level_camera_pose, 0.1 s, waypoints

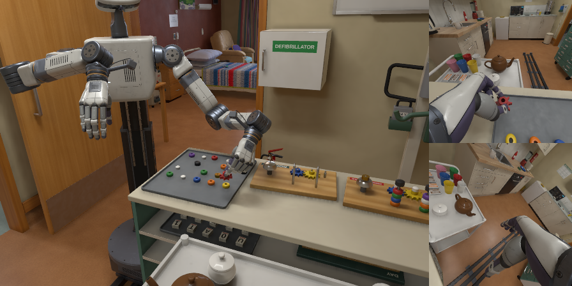R -332 310 874, 0 100 0, 12 0 -99, 96, tips 15 -12 123, 21 106 124, 4 106 125, -13 107 122, -28 104 102. L 34 529 992, -57 82 -2, 1 4 100, 7, tips 15 -31 124, 15 -62 126, 7 -44 68, -10 -40 59, -21 -40 54. Base. Camera 640, -1 39 92, 100 2 0
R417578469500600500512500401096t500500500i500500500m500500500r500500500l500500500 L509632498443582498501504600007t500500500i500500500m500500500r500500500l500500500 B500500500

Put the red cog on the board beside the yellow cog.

L515630500444582488484504599000t500491497i501509497m500500498r500499498l500499499
